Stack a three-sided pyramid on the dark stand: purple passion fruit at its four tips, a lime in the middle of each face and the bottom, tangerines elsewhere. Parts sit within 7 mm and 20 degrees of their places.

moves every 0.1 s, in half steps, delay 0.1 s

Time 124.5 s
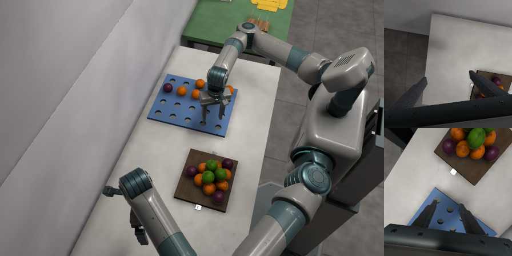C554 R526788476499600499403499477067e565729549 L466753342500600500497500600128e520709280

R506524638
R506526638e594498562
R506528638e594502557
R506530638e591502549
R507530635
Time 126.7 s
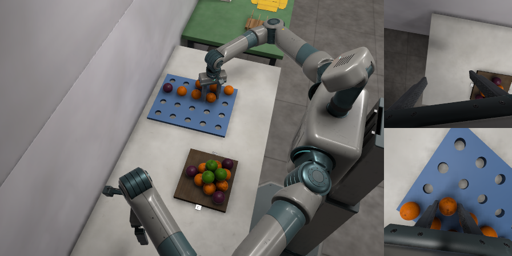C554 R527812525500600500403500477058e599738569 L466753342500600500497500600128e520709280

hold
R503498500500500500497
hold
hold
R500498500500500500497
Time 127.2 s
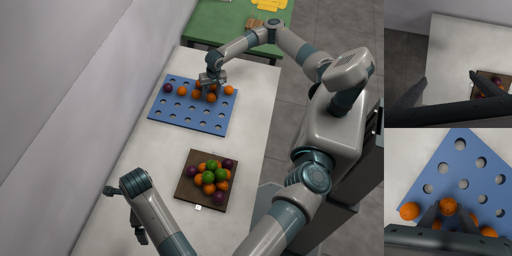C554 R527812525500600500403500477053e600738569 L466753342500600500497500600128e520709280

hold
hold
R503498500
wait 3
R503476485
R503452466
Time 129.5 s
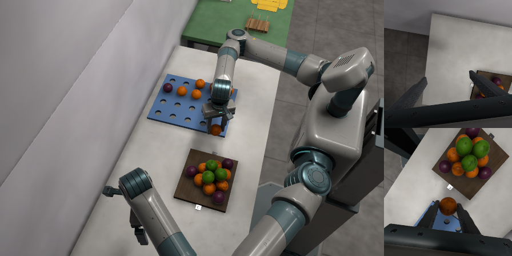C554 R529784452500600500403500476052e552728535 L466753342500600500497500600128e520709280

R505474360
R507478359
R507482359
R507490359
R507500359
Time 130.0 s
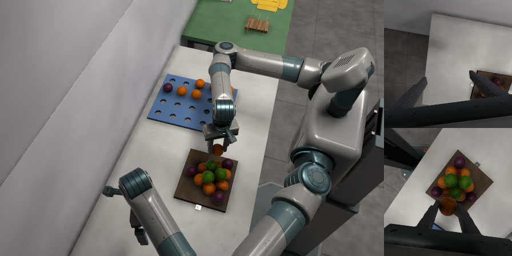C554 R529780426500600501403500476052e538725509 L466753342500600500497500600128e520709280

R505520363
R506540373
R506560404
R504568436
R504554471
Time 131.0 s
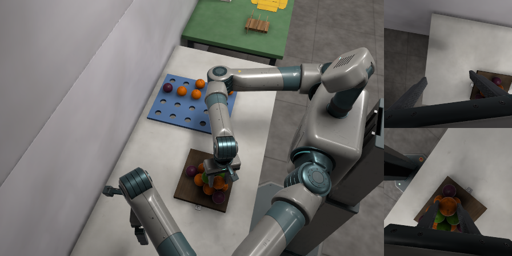C554 R530792395500600500403500476052e531731480 L466753342500600500497500600128e520708281

R503540500500502500500
R503548500
R501538502
R503522500
R504510502
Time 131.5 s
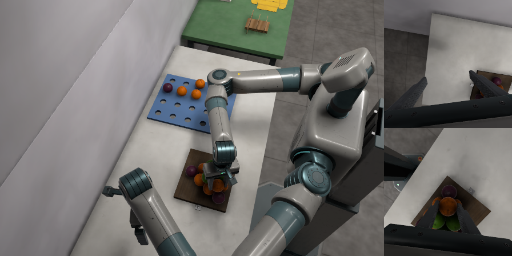C554 R530799395500600500403500477052e532735480 L466753342500600500497500600128e520709281

hold
hold
hold
R501498502498500501515
hold
hold
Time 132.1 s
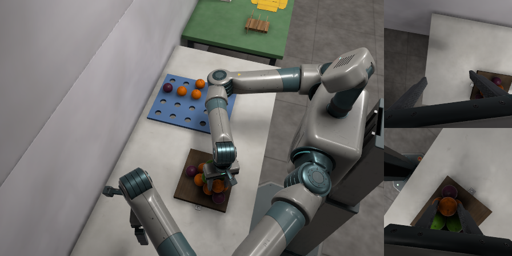C554 R530800395500600500403500477067e532736480 L466753342500600500497500600128e520709281

R503498500500500500500
hold
hold
hold
R502470506
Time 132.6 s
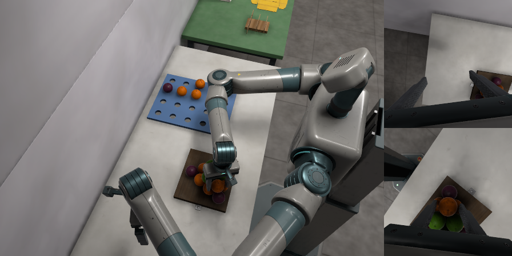C554 R530800395499600500403499477067e532736480 L466753342500600500497500600128e520709281

R500442516500502500500
R497416539500508500500
R493410566500518500500
R489422596500530500500
R484440615500538500500
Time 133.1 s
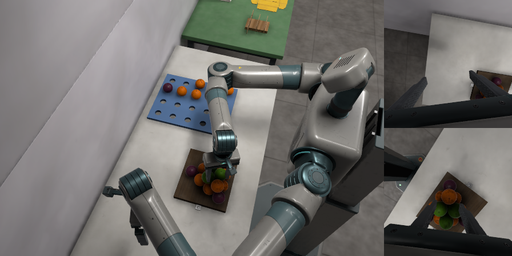C554 R529788402499600500402499482067e532730485 L466753341500600500497500600128e520709281

R483462629502544499500
R481478633502546499500
R481490636502546499500
R481498636500546500500
R482502638500546500500
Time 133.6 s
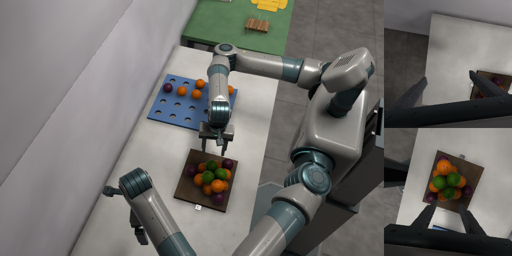C554 R524782428499600500401499513067e537726508 L466753342500600500497500600128e520709280

R482506638500548500500
R482510638502546499500
R482514638502546499500
R481518636502546499500
R481518636503546500500
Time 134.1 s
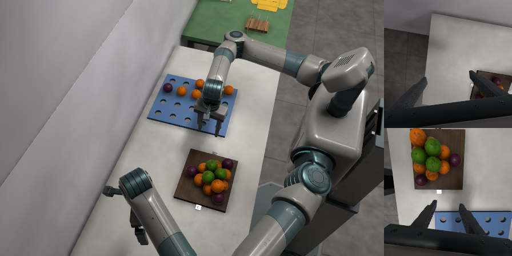C554 R520784455500600500410500544067e550728532 L466753342500600500497500600128e520709280

R482520635503546500500
R482520635501546502500
R482522635500546500500e575508570
R482524635500548500500e572504565
R482524635500548500500
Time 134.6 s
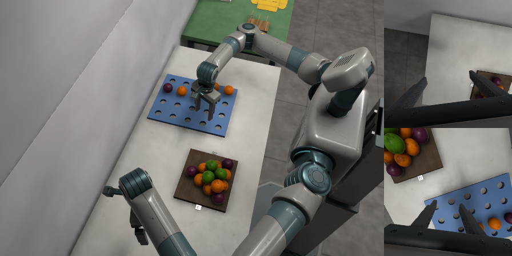C554 R516788483500600500429500571067e565730549 L466753342500600500497500600128e520709280

R482526635501546502500
R480526634501546502500
R481526633501546502500
R481528633501546502500
R483528632503544500500
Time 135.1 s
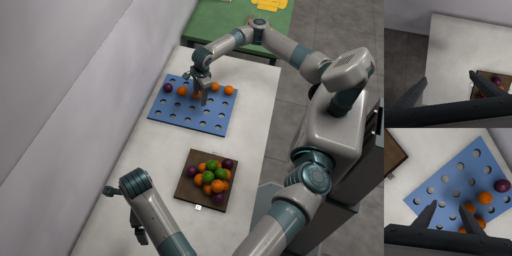C554 R512793507500600500453500588067e579732560 L466753342500600500497500600128e520709280

R485530617501536502500
R487530594500526500500
R493522560
R497512531
hold
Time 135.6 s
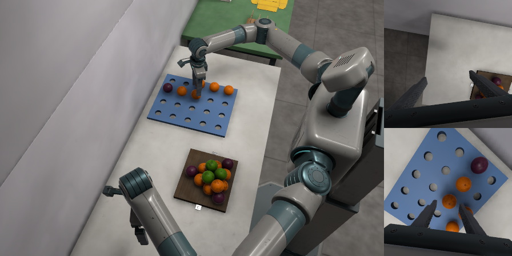C554 R509800530501600500476501597067e586734564 L466753342500600500497500600128e520709280

hold
hold
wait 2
R503530500501502502500
R503560500501502502497e498526494
R503574500e500530494
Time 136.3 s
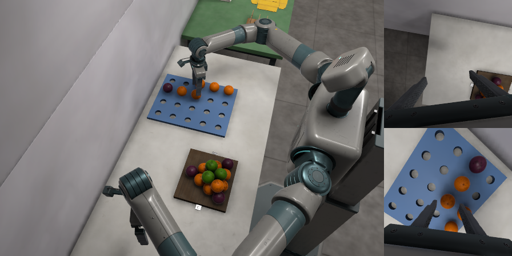C554 R509800530500600500476500597067e587734564 L466753342500600500497500600128e520709280

R501560502
R501534502498500501497
R503516500
R503504500500500500497
hold
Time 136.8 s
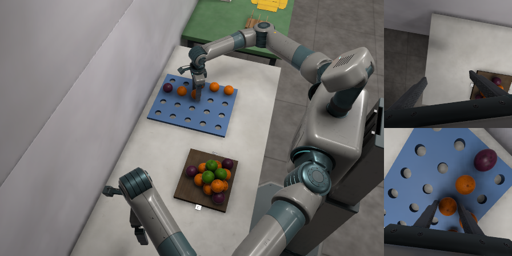C554 R509812530500600500477500597061e587739563 L466753342500600500497500600128e520709280

R503498500501500502497
hold
R503498500500500500497
R503498500500500500500
hold
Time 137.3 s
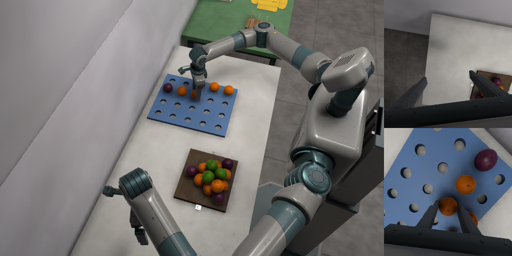C554 R509812530500600501477499597054e587739563 L466753342500600500497500600128e520709280

R501498502500500500497
hold
hold
hold
R503476485
R503454463
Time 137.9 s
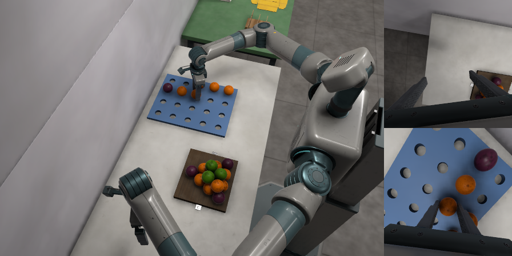C554 R509812530500600501477499597052e587739563 L466753342500600500497500600128e520709280

R504438426498504501500
R505438397500508500500
R504448374500514500500
R505456366500518500500
R505466360500520500500e426494450
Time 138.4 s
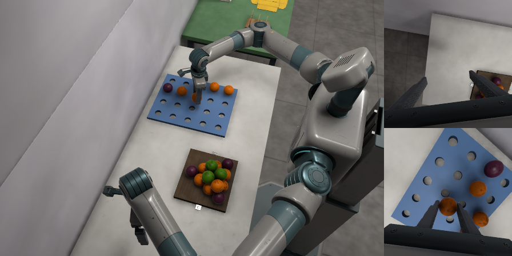C554 R509801513500600501482499598052e581736561 L466753342500600500497500600128e520709280

R507470359500520500500
R507472359499520498500
R507474359497520500500
R505476357497520500500
R505478357498520501500
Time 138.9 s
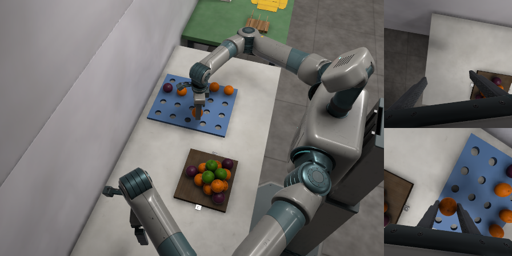C554 R510795484500600501496499600052e567736549 L466753342500600500497500600128e520709280

R505478357500520500500
R507480356498520501500
R507482356498520501500e425496398
R507484356497520500500
R505484357499520498500
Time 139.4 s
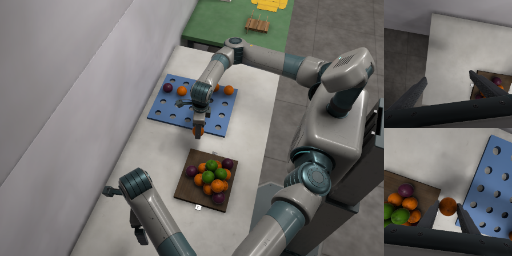C554 R510792455499600501511499599052e551736531 L466753342500600500497500600128e520709280

R505486357499520498500e435470385
R505490357498520501500e441466383
R505494360498520501500e449472383
R508506376498516501500e461496392
R506512398498512501500e473508408
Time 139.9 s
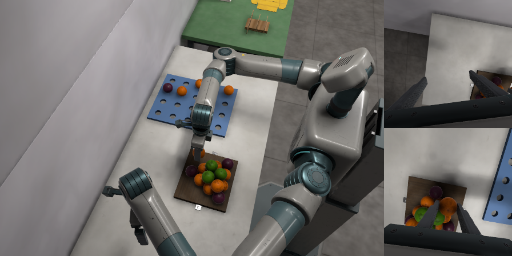C554 R511790426500600501525499597052e538731508 L466753341500600500497500600128e520709280

R504514436e484508440
hold
R504500492
hold
hold
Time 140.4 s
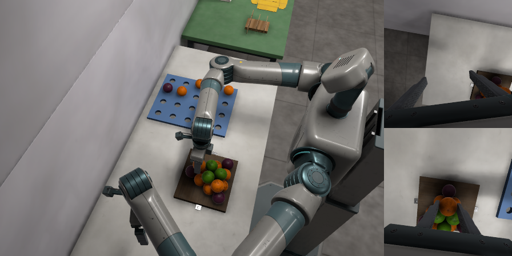C554 R511792415500600501528500596052e534732496 L466753342500600500497500600128e520709281

hold
R502520499
R502540499
R503548500
R503540500
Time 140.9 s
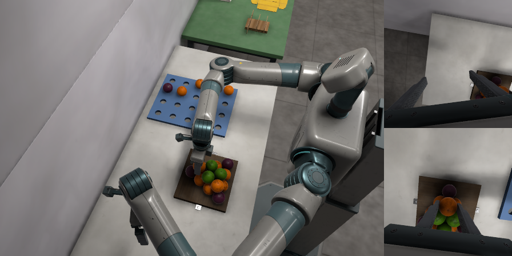C554 R511796415500600500528500596052e534734496 L466753341500600500497500600128e520709280

R504522502
hold
hold
hold
R501500502500500500515
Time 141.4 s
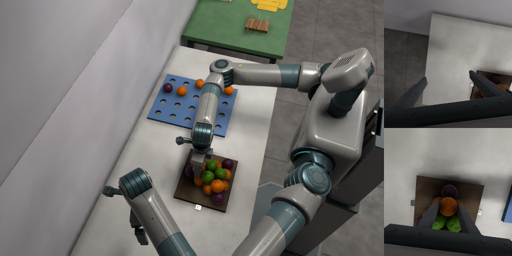C554 R511800415500600500528500596052e535737496 L466753342500600500497500600128e520709280

hold
hold
R503498500
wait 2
R502468506
R500438516
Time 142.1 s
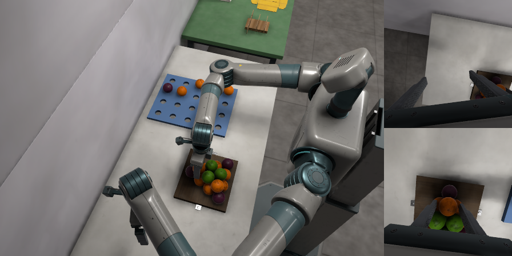C554 R511800415500600500528500596067e535737496 L466753342500600500497500600128e520709280

R495410544
R491406573
R485420604
R482442625
R479466637
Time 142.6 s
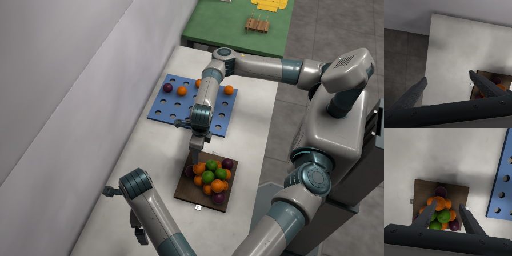C554 R509784427500600500528500596067e536729505 L466753342500600500497500600128e520709281

R477482644
R479496646
R479504646
R477512644e557504590
R477516644500500500500e559502586
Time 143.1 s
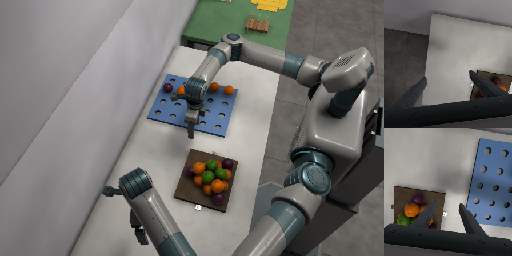C554 R504782456500600500528500596067e546727526 L466753342500600500497500600128e520709280

R477518644
R479520646
R477522644
R479526643
R479528643
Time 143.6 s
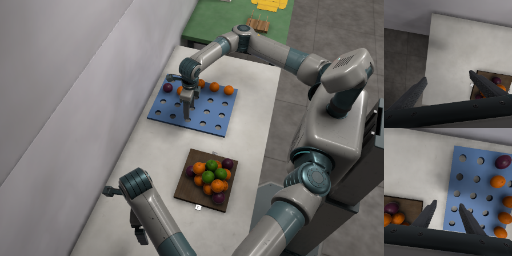C554 R499786485500600499528501596067e559728543 L466753342500600500497500600128e520709280

R479528643
R479530643e542502538
R479530643
R477532644
R479534640
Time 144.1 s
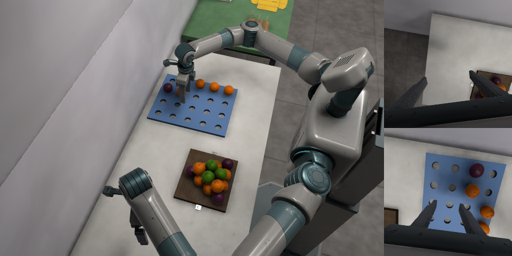C554 R494793513501600499528501596067e569729553 L466753342500600500497500600128e520709280

R481536623
R485534601
R491524565
hold
hold
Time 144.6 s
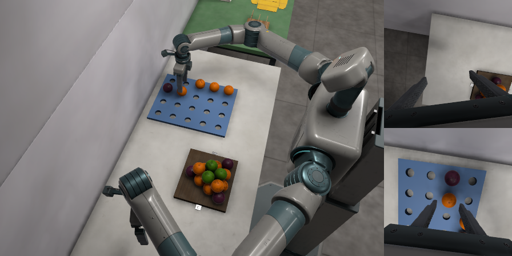C554 R490800535500600499528501596067e573732556 L466753342500600500497500600128e520709280

hold
hold
R500532500
R500564500500500500497
R502576499502500499496
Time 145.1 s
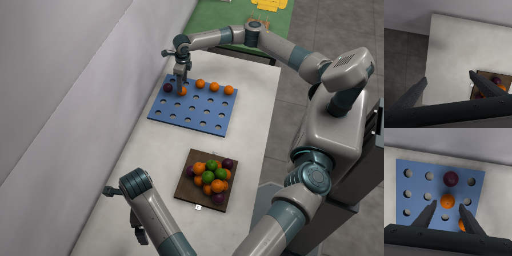C554 R490802535500600500528500596067e573732556 L466753341500600500497500600128e520709280

R502562499
R503534500501500502497
R503516500
hold
R501500502500500500497
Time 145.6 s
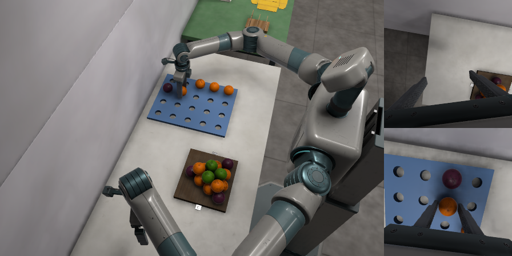C554 R490812535500600500528499596060e573738554 L466753342500600500497500600128e520709280

R501498502
R501498502500500500497
hold
R503498500500500500497
hold
